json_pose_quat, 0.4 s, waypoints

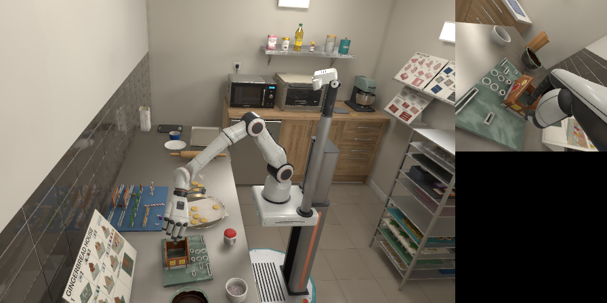R 621 327 90, 25 13 -96, -6 99 11, 3, tips 21 49 176, 23 84 178, 9 62 105, -14 55 91, -31 56 83. Base. Camera 558 1387 1100, -12 -88 -46, -99 11 6
{"arm": {"position": [0.621, 0.327, 0.090], "rotation": [0.127, -0.025, 0.990, 0.060], "gripper": 0.003, "thumb": [0.021, 0.049, 0.176], "index": [0.023, 0.084, 0.178], "middle": [0.009, 0.062, 0.105], "ring": [-0.014, 0.055, 0.091], "little": [-0.031, 0.056, 0.083]}, "base": [0.000, 0.000, 0.000]}

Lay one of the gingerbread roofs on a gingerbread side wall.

{"arm": {"position": [0.644, 0.296, 0.124], "rotation": [0.158, -0.019, 0.986, 0.054], "index": [0.022, 0.083, 0.178], "ring": [-0.014, 0.057, 0.094], "little": [-0.030, 0.055, 0.084]}}
